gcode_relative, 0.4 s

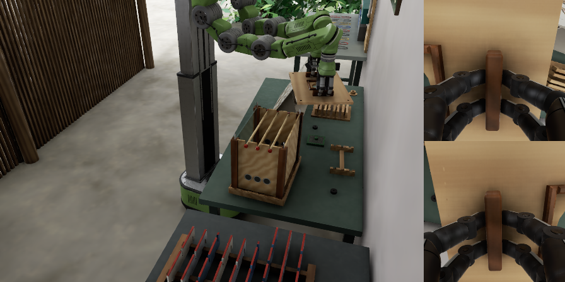R 683 -225 373, 0 1 -100, -44 90 1, 9, tips 18 -13 145, 18 12 146, -18 12 146, -18 -13 146. L 589 -36 374, -1 1 -100, -44 90 1, 9, tips 18 11 146, 18 -14 146, -18 -14 146, -18 11 146. Base. Camera 1029 -1751 1085, -44 72 -54, 87 50 -4

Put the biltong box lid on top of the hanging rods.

T1 G91 G1 X0.0 Y0.0 Z0.0 A0.0 B0.0 C0.0 S0.0
T2 G91 G1 X0.0 Y0.0 Z0.0 A0.0 B0.0 C0.0 S0.0
M100 (base) -10.8 -71.3 -11.6
